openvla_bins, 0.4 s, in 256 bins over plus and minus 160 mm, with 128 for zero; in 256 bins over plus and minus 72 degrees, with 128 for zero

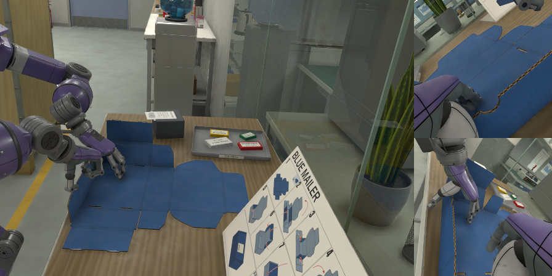R -311 117 972, 0 88 48, 51 -41 76, 32, tips 16 15 111, 16 79 110, 6 44 74, -10 40 66. L -326 109 1169, -7 90 42, -99 -11 8, 96, tips 15 8 123, 21 -106 124, 4 -104 125, -12 -107 122. Base. Camera 636, 8 -90 -42

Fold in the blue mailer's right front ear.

105 149 130 133 147 134 75 128 130 127 128 125 126 128 128 128 128 128 127 128 128 128 128 128 128 255 128 128 128 128 128 128 128 126 128 128 128 128 128 128 128
